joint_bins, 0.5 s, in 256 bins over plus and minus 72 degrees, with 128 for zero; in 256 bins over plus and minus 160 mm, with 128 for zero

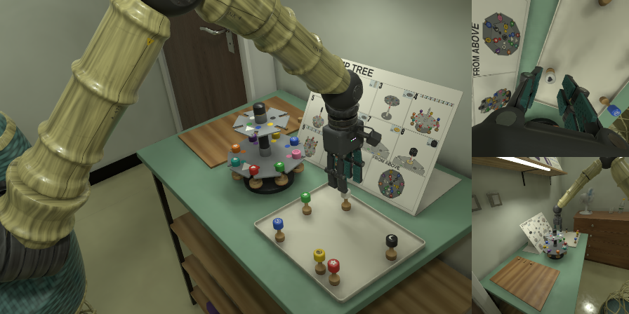R joints 147 21 -5 103 -22 -43 96, 717 -420 98, 0 -1 -100, -100 8 0, 39. Torso joints 499. Base. Camera -14 -983 779, 51 67 -54, 73 -67 -15

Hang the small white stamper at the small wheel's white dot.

125 128 128 129 127 131 128 90 128 128 128 128
